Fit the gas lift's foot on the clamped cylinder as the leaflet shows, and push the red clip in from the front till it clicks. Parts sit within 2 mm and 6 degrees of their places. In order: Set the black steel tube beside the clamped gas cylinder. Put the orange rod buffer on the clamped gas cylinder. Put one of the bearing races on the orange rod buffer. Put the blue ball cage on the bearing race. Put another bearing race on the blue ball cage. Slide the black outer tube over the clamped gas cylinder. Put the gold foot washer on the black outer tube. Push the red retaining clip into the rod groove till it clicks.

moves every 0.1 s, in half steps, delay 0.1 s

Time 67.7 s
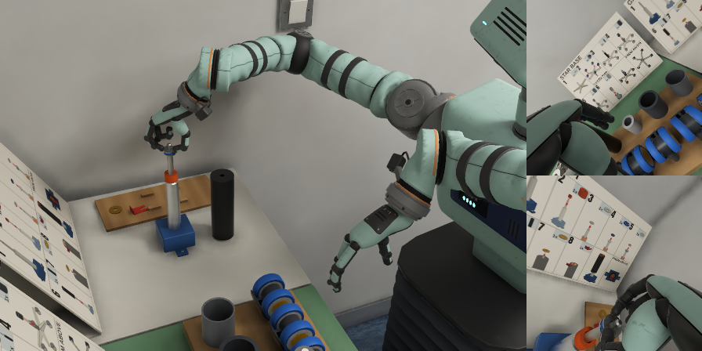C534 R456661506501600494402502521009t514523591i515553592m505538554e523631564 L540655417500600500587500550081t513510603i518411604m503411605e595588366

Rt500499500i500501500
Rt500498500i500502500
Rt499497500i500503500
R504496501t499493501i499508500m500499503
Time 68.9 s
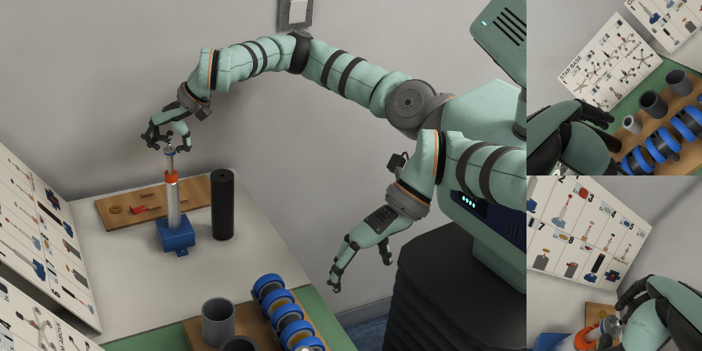C534 R456661506501600494402502521020t513517590i514562591m505536562e523631564 L539655417500600500587500550081t513510603i518411604m503411605e595588366

R502468498
R502468498
R504478499
R504488499
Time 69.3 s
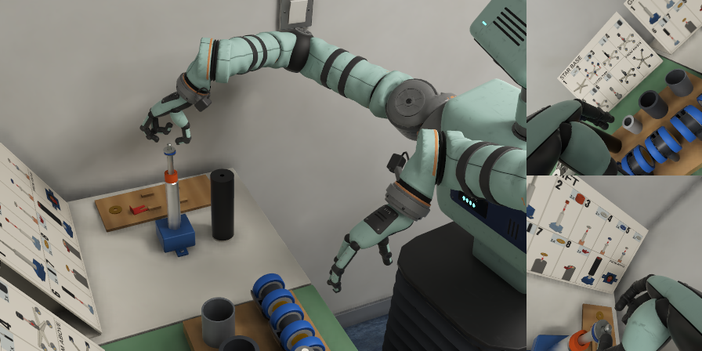C534 R456656506501600494402502521020t513517590i514562591m505536562e522629563 L539655417500600500587500550081t513510603i518411604m503411605e595588366

hold
hold
hold
Rt501498503i499503505m500500503
Rt501492510i500512511m499502517
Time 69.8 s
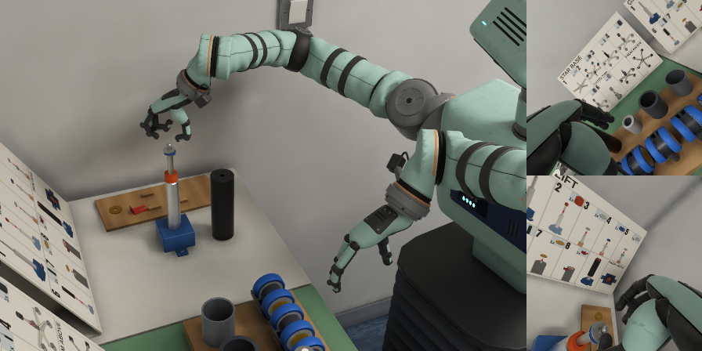C534 R456655506501600494402502521020t513517590i514562591m505536563e522629563 L539655417500600500587500550081t513510603i518411604m503411605e595588366

Rt502481513i501521513m498519535
Rt500477509i503522507m498546538
Rt500481504i504514502m499546525
Rt498490500m500535508
